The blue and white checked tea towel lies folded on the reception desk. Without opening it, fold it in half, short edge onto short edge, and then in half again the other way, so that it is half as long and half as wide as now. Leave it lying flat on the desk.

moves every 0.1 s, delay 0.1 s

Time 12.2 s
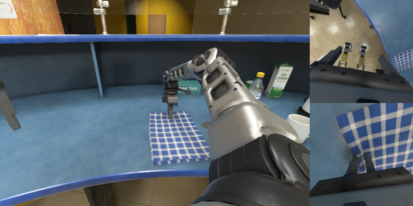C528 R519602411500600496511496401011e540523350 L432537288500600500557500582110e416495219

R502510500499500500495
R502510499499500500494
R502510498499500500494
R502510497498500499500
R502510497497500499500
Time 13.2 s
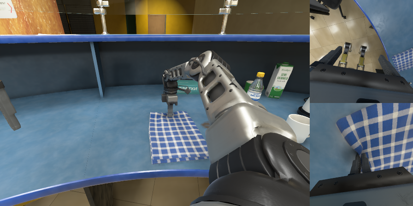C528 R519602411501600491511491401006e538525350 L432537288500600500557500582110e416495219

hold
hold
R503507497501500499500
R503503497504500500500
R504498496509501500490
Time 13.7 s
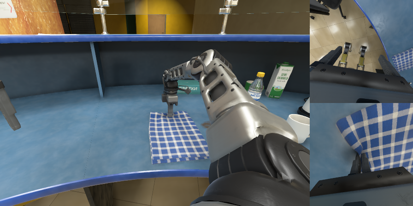C528 R520602410501600493511493401005e539524350 L432537288500600500557500582110e416494219

R503493496514501501500e539482487
R500491496517500502500e541486485
R499493496518499502500e533486485
R499494496518499501500e524483485
R500493495518500501500
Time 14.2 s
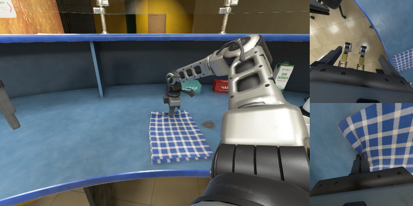C528 R520598408498598522511522403003e557515343 L432537288500600500557500582110e416494219

R501492494518500502500
R502492492517500502500
R502493491516500501500
R502494489514500501500e494479489
R502495487513500502500e513496490
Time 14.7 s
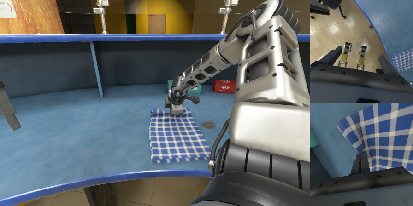C528 R521594404495585552510552415003e558499335 L432537288500600500557500582110e416494219

R502493487515501502500
R500492483516500502500
R500491475513500501500
R502491468508500501500
R503493465502500500500
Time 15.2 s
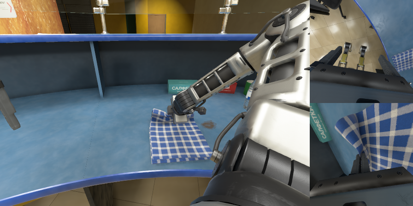C528 R522590392492570571508571430003e570501329 L432537288500600500557500582110e416494219

R504496464495500499500
R504498464488500499500e490471482
R504499463484500499500e485468481
R503500463482500498500e488474481
R503501463482500498500e494482483
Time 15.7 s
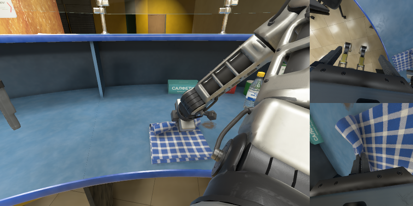C528 R524588372494581558509558419003e569489319 L432537288500600500557500582110e416494219

R503504461482500498500e499489486
R503507460482500498500e506497490
R504510463482501499500e513507495
R504513466485501499500e518514500
R503516469489500499500e513514505
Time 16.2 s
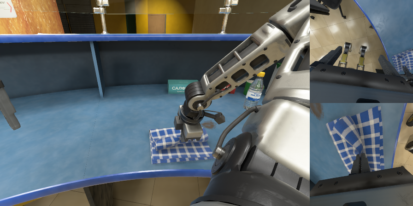C528 R526591351497596528510528405003e571485312 L432537288500600500557500582110e416494219

R502515475492500499500e505509507
R501511483495500499500
R501507490497500499500
hold
R501501499499500500500
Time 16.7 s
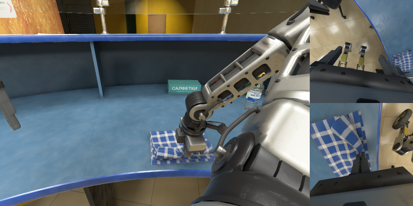C528 R527597341499598518511518402003e574490315 L432537288500600500557500582110e416494219

hold
R500501501
hold
hold
R501499496498500500521
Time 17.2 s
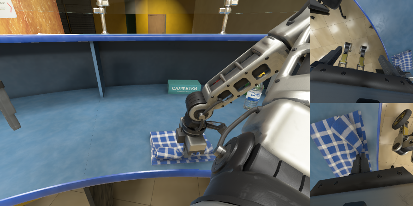C528 R527597341498598517511517402003e574490315 L432537288500600500557500582110e416495219

R501495493497500500500
R500485493496500500500e511500486
R500476495495499499500e522508481
R500477500495491499500e522513485
R499483504496482499500e514511493
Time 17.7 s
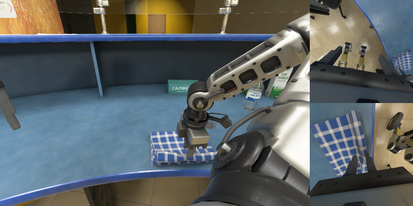C528 R528590339499599511513511401024e579491309 L432537288500600500557500582110e416494219

R498490506497474498500e508509500
R498495507499468498500
R499497508499466498500
R499498509498465498500
R498498509498465498500
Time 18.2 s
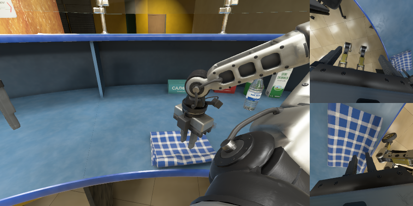C528 R527585342498600506563505423024e584496309 L432537288500600500557500582110e416494219

R499499508499465499500
R499499506499464499500
R499501506499465498500
R499506509499466498500
R499509512499469498500
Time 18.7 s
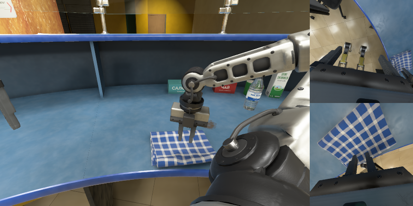C528 R526585346499600502598502479024e586502313 L432537288500600500557500582110e416494219

R500509509499477499500
R500507505499485499500
R500503502500493499500
R500501501500498500500
hold
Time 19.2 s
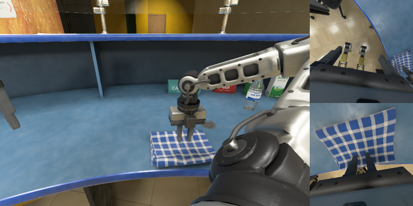C528 R526589350501600500599499511024e585507318 L432537288500600500557500582110e416494219

hold
R501504497500500500540
R503510494500500500540
R504515489500500500540
R503518486500500500540
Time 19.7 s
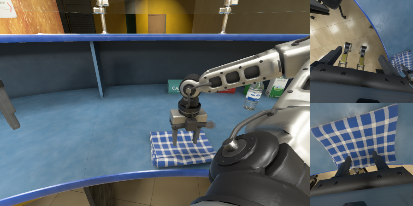C528 R527592348500600500599500511073e585507318 L432537288500600500557500582110e416494219

R502519485500500500537
R501518487
R501514492
R501508497
R500497500
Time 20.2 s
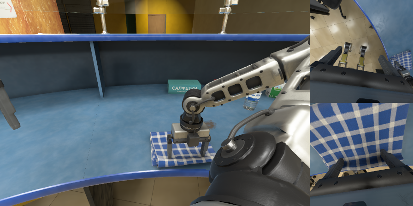C528 R528600342500600501599500511110e584507319 L432537288500600500557500582110e416494219

R500488504
R499488515
R498493525
R497500529
R497505527
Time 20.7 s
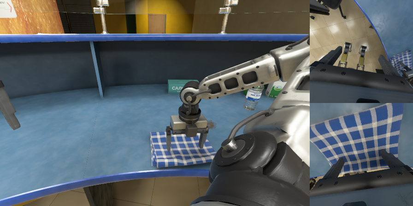C528 R527596350500600500599500511110e584507319 L432537288500600500557500582110e416494219

R498510517
R499513507
R500513502
R500512501
R500514500
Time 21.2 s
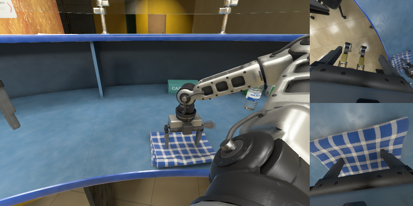C528 R526601356500600500599500511110e582512325 L432537288500600500557500582110e416494219

R500517500
R500518500
hold
hold
R500518500499500499490
R500518500499500499490
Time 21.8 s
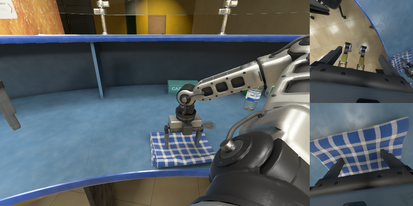C528 R526601357500600501599500511102e582512326 L432537288500600500557500582110e416495220

R502518500499500499490
R502518500499501499490
R502518499499501499490
R503518499499500499490
R503518499499500499490
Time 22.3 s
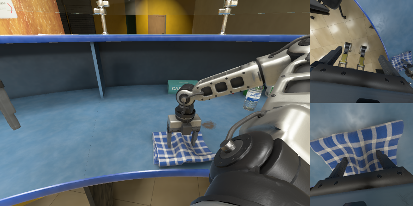C528 R526601357500600501599500511084e582512326 L432537288500600500557500582110e416495219

R503518499499500499490
R503518498498500499490
R503518498498500499490
R502518498499500499490
R502518498499500499490
